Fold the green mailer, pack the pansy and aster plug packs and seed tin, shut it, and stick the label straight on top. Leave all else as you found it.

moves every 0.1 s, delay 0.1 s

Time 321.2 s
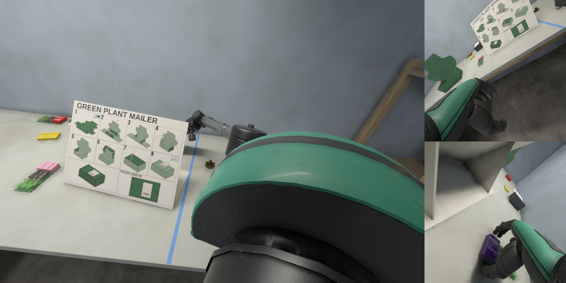C534 R462629421489598514401488503072t515503624i524590626m507589625r490540566l478539559e526561345 L394603234498600508516509402056t515489624i521417625m504417625r488417621l472414609e437588140 E436531

Rt500504500i500496500m500495500
Rt501503500i500496500m500495500
Rt500505500i500496500m500495500
Ri500496500m500495500
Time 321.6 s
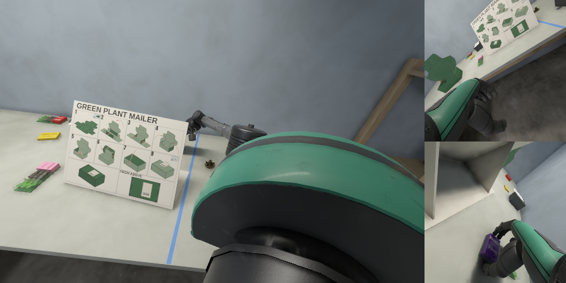C534 R462629421489598514401488503063t514506624i524585626m507583626r490540566l478539559e526561345 L394603234498600508516509402056t515489624i521417625m504417625r488417621l472414609e437588140 E436531

Ri500496500m500495500
Rt501505500i500495500m500495500
Rt501505500i500495500m500494500
Rt501500500i500495500m500499500
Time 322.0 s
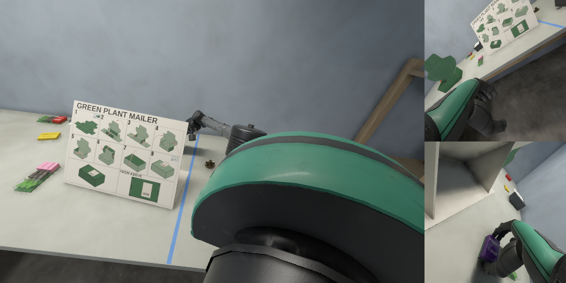C534 R462629421489598514401488503054t514509624i524579626m507578626r490540566l478539559e526561344 L394603234498600508516509402056t515489624i521417625m504417625r488417621l472414609e437588140 E436531

Ri500494499
Ri500498500
Rt501506500m500496499r500500499
Rt501511500i500497500m499494499r500500497l501501498
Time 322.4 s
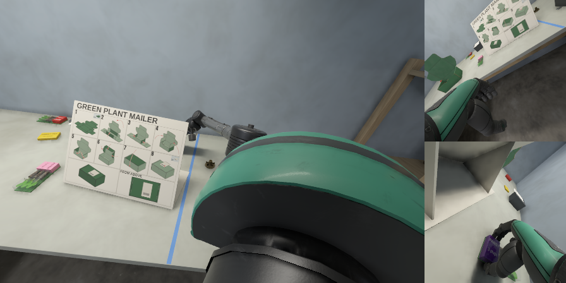C534 R462629421489598514401488503053t514508624i524576626m507577626r490540566l478539559e526561344 L394603234498600508516509402056t515489624i521417625m504417625r488417621l472414609e437588140 E436531

Rt502515499i499494499m499493498
Rr500500497l501500497
Ri499494499m500493498r500500497l500500498
Rr500500497l500500498
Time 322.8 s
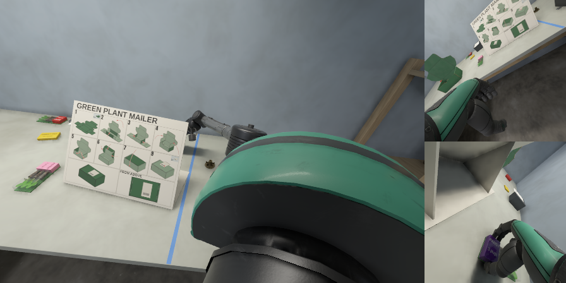C534 R462629421489598514401488503051t514510624i523576625m506576625r490540563l479540557e526561344 L394603234498600508516509402056t515489624i521417625m504417625r488417621l472414609e437588140 E436531

Rr500500497l500500498
hold
R500499500r500501497l500501498
R500489500
R500478500t501513499i500494499l500501498
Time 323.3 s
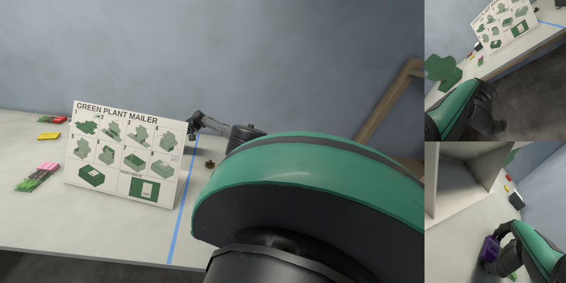C534 R462629420489598514401488503051t515510624i523576625m506576625r490541558l479540554e527560345 L394603234498600508516509402056t515489624i521417625m504417625r488417621l472414609e437588140 E436531

R500471499r499501498l500501498
R501471498
R501471499
R500473500t499514499r500502499
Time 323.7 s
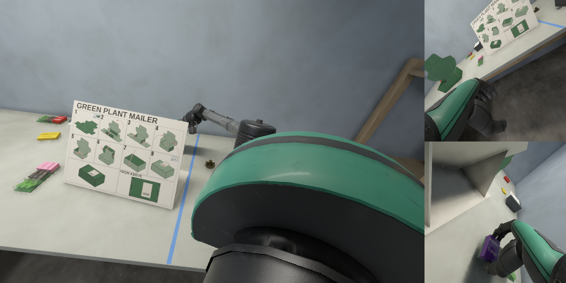C534 R462618420488598514401488503051t515510624i524575625m506576625r490541556l478542551e533555346 L394603234498600508516509402056t515489624i521417625m504417625r488417621l472414609e437588140 E436531

R499482500
hold
hold
hold
